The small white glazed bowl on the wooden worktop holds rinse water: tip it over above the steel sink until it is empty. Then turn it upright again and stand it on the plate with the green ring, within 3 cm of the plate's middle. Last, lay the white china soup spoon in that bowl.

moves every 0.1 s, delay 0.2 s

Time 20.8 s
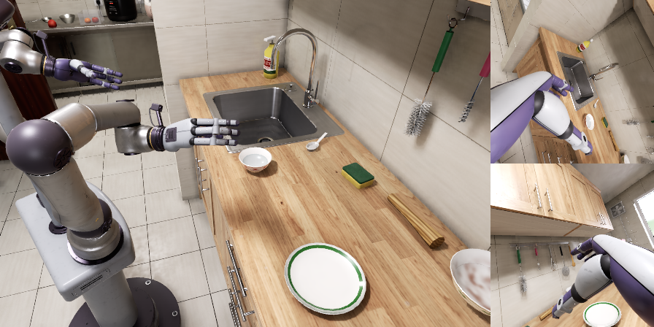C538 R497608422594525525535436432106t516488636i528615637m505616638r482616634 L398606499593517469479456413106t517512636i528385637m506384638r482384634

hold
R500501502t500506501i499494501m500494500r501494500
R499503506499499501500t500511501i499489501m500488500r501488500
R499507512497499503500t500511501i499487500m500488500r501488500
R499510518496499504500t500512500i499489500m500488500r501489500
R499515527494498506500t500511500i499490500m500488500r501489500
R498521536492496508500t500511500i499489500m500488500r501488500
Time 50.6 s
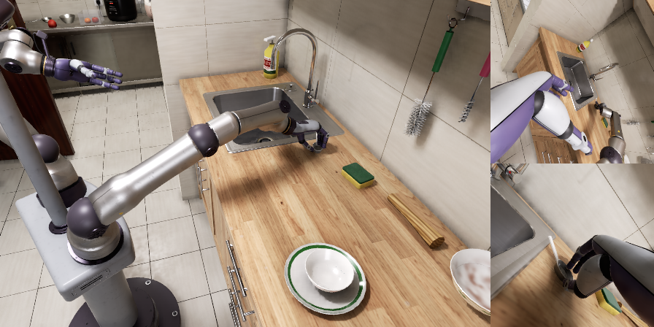C538 R575676507545589497584458535020t517534636i524571638m506571637r486571634 L398606499593517469479456413106t517512636i528385637m506384638r482384634

R498502504t500497501
hold
hold
hold
R500501500t500505500i500496500m500495500r500495500
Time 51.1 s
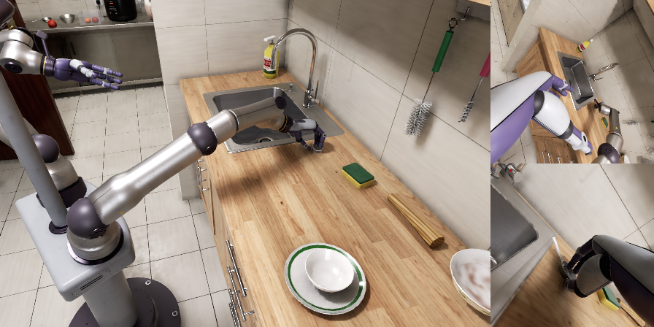C538 R574677509545589494585459532020t517533637i524570638m506570638r486571634 L398606499593517469479456413106t517512636i528385637m506384638r482384634

R501502500
R501503500t500505500i500496500r500495500
R500503500t500505500i500496500m500495500r500495500
Rt500504500i500496500r500495500
R500503500t500504500i500498500m500495500r500495500
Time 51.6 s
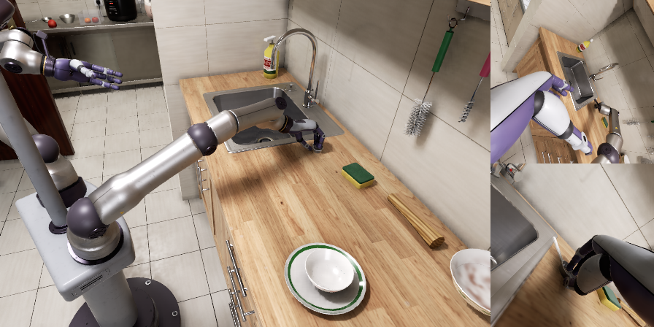C538 R574677509545589494585459532011t517538637i524566638m506565638r487566634 L398606499593517469479456413106t517512636i528385637m505384638r482384634

Rt500504500i500502500m500495500r500495500
Rt500504500m500495500r500495500
Rt501502499i500498499m500500499
Rt501508497i499493498m500498498
Rt502513494i499490497m500497497
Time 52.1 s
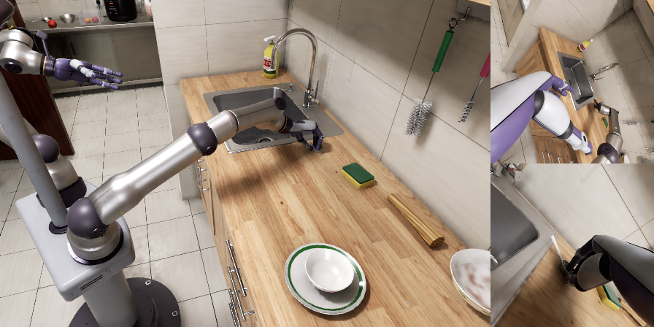C538 R574678509545589494585459532003t516544637i524566638m505560639r488558634 L398606499593517469479456413106t517512636i528385637m505384638r482384634

Rt501511496i499492498
Rt501508497i500495498
Ri500495499
R500500500
R500499500
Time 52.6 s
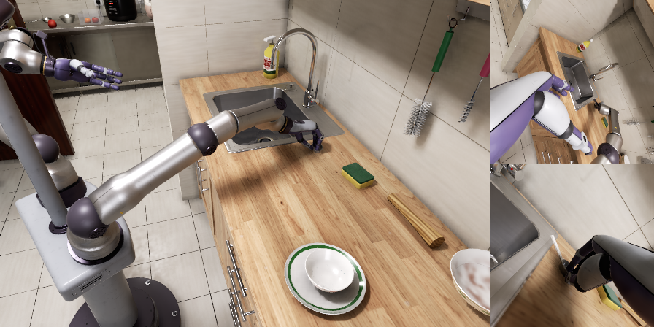C538 R574678509545589494585459532000t517545636i523563637m505561637r488557634 L398606499593517469479456413106t517512636i528385637m506384638r482384634

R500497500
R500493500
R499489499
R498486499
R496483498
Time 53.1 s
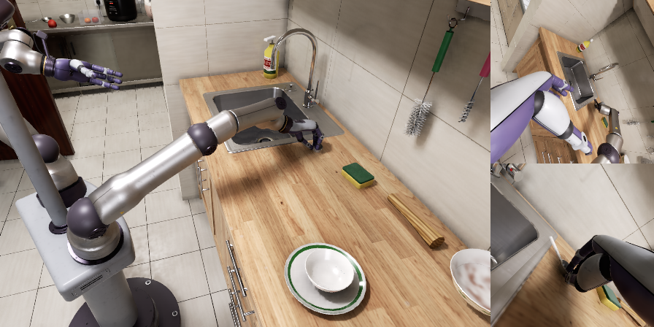C538 R574676508545589494585459532000t517545636i523563638m505561637r488557634 L398606499593517469479456413106t517512636i528385637m506384638r482384634

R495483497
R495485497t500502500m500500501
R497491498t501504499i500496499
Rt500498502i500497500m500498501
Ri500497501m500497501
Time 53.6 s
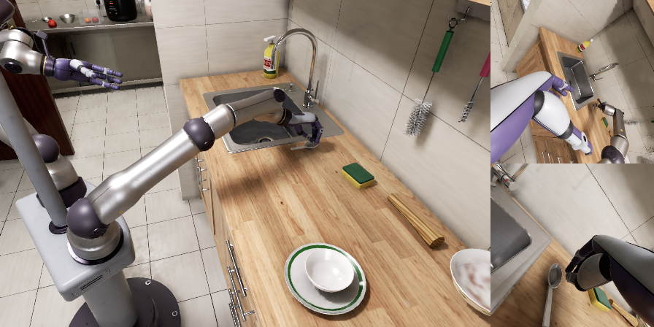C538 R572668507545589494585459532000t517549635i523560637m505559637r488557634 L398606499593517469479456413106t517512636i528385637m506384638r482384634

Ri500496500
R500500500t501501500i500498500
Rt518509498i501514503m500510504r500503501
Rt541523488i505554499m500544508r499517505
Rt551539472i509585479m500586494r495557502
